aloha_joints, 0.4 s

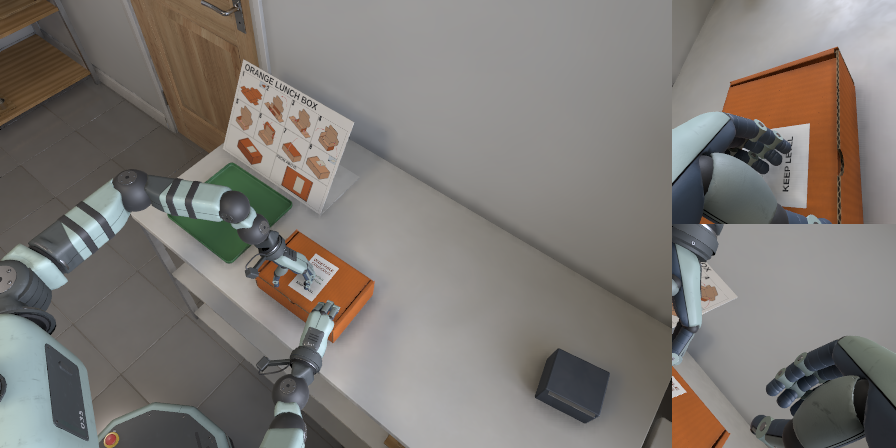R joints 99 29 47 96 -30 21 -83, 608 14 183, 52 50 -69, 51 47 72, 18, tips 13 24 104, 18 54 106, 4 54 105, -10 55 102. L joints 88 39 91 81 59 3 -68, 580 154 103, -20 -10 -98, -91 38 14, 60, tips 13 -3 105, 18 -76 105, 4 -75 106, -10 -76 102. Torso joints 681. Base. Camera 449 -401 1166, 24 52 -82, 91 -41 0
[1.536, 0.676, 1.583, 1.416, 1.029, 0.058, -1.182, 0.74, 0.013, -0.003, 0.105, 0.018, -0.076, 0.105, 0.004, -0.075, 0.106, -0.010, -0.076, 0.102, 1.728, 0.500, 0.821, 1.680, -0.528, 0.375, -1.440, 0.22, 0.013, 0.024, 0.104, 0.018, 0.054, 0.106, 0.004, 0.054, 0.105, -0.010, 0.055, 0.102, 0.681, 0.000, 0.000, 0.000]

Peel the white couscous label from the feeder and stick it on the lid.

[1.509, 0.672, 1.566, 1.409, 0.995, 0.069, -1.191, 0.74, 0.013, -0.004, 0.105, 0.018, -0.075, 0.105, 0.004, -0.076, 0.105, -0.011, -0.076, 0.102, 1.725, 0.496, 0.822, 1.669, -0.525, 0.370, -1.435, 0.22, 0.012, 0.023, 0.105, 0.018, 0.054, 0.106, 0.004, 0.054, 0.105, -0.010, 0.055, 0.102, 0.681, 0.000, 0.000, 0.000]
